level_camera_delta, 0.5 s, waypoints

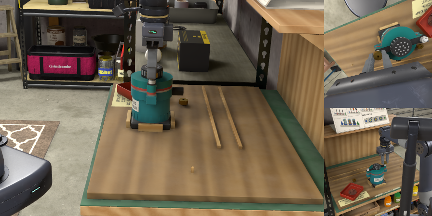R -12 354 1183, -1 100 0, 1 0 100, 24. Camera 525, 1 35 94, 100 -3 0

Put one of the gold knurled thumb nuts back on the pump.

R501500500498626499494
